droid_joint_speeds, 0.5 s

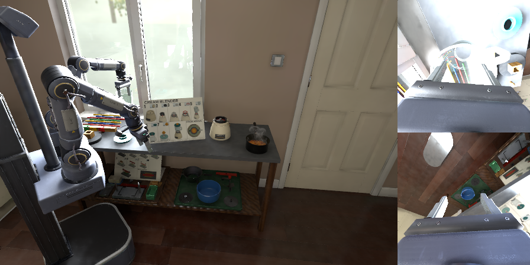R joints 10 0 10 129 -32 39 18, 363 -247 197, 26 0 -97, -5 100 -1, 80. L joints 1 36 -27 60 -3 79 91, 546 414 249, 0 0 -100, -92 -40 0, 80. Torso joints 430. Base. Camera -45 -1174 811, 56 68 -48, 77 -64 0

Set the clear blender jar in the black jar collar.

[-0.74, 0.66, 0.27, -0.19, -0.53, 0.16, 1.44, 0.27, 0.18, -0.09, -0.28, -0.20, 0.19, 0.22, 0.89, 0.24, 0.000, 0.000, 0.000, 0.000]
